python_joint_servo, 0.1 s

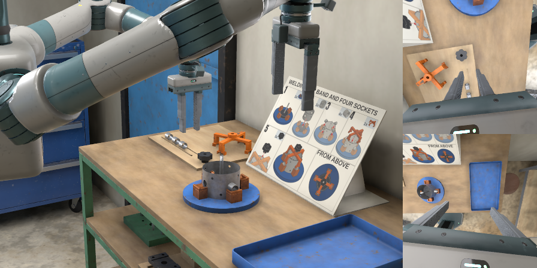R joints 127 41 -112 81 -64 98 -143, 641 -318 363, 0 0 -100, 0 -100 0, 128. L joints 106 45 -114 100 -80 77 -29, 617 285 111, -1 0 -100, -99 -16 1, 37. Torso joints 710. Camera -34 -1571 751, 33 89 -32, 94 -35 0
right.servo_j([2.214, 0.707, -1.948, 1.414, -1.111, 1.707, -2.495])
right.gripper.move(0.128)
left.servo_j([1.858, 0.790, -1.982, 1.749, -1.401, 1.335, -0.514])
left.gripper.move(0.037)
torso.move(0.710)

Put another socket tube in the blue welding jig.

left.servo_j([1.844, 0.903, -1.992, 1.702, -1.427, 1.352, -0.662])
